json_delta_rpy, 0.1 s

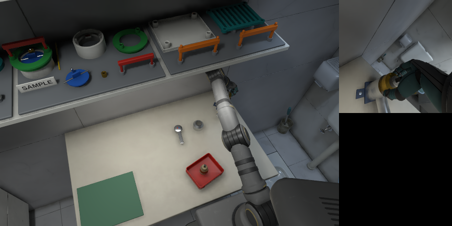R 628 -182 110, 0 0 -100, -2 -100 0, 39, tips 14 12 104, 18 64 105, 3 63 105. Base. Camera -10 374 1053, 54 -21 -81, -34 -94 1

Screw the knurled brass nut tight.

{"arm": {"grip": 0.31, "thumb": {"thumb_x": -0.9, "thumb_y": -14.0, "thumb_z": 3.5}, "index": {"index_x": 0.1, "index_y": 9.5, "index_z": 2.5}, "middle": {"middle_x": -0.9, "middle_y": 5.5, "middle_z": 1.5}}}
